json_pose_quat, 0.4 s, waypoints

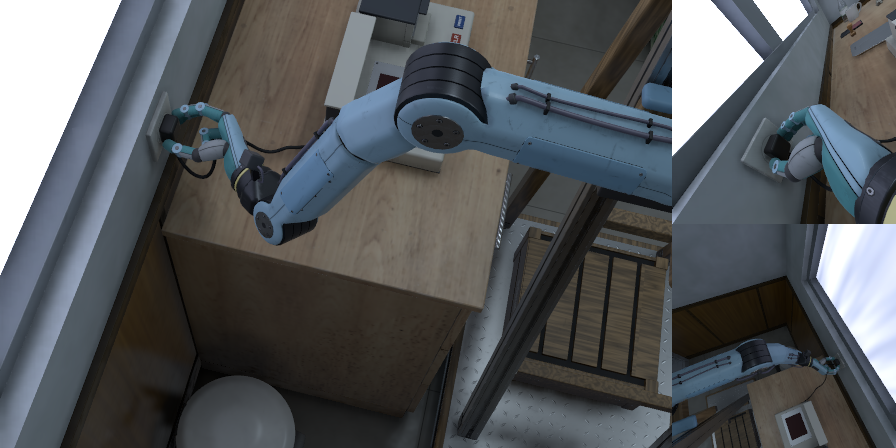R 99 -867 171, 1 -98 -20, -100 -1 -1, 35, tips 15 21 124, 23 70 125, 8 71 125, -10 43 56, -22 42 51. Camera 768 -522 1379, -43 -5 -90, -23 97 6
{"arm": {"position": [0.099, -0.867, 0.171], "rotation": [0.444, 0.546, -0.548, 0.452], "gripper": 0.035, "thumb": [0.015, 0.021, 0.124], "index": [0.023, 0.070, 0.125], "middle": [0.008, 0.071, 0.125], "ring": [-0.010, 0.043, 0.056], "little": [-0.022, 0.042, 0.051]}}

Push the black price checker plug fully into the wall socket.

{"arm": {"position": [0.098, -0.825, 0.176], "rotation": [0.444, 0.547, -0.547, 0.452], "gripper": 0.059, "thumb": [0.015, 0.010, 0.124], "index": [0.024, 0.086, 0.125], "middle": [0.006, 0.085, 0.125], "ring": [-0.010, 0.041, 0.063], "little": [-0.021, 0.040, 0.057]}}
